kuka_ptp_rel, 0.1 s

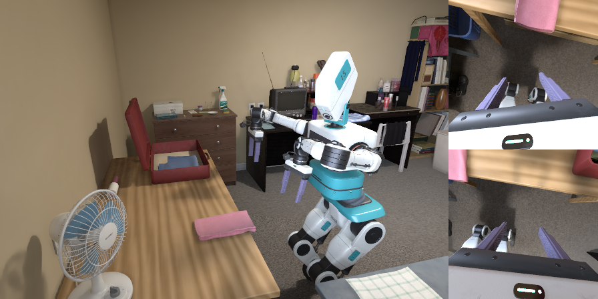R joints 103 61 -82 117 -78 102 -123, 396 -266 192, 7 0 -100, 2 -100 0, 88. L joints 110 30 -98 134 93 -82 124, 324 87 121, 21 0 -98, 34 -94 7, 88. Torso joints 256. Base. Camera 870 1187 783, -19 -92 -34, -98 21 -2

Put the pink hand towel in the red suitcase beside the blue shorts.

L: PTP_REL {A1 -0.02, A2 -0.15, A3 -0.18, A4 0.16, A5 -0.81, A6 -0.04, A7 -1.52}
L: GRIP(70.2)
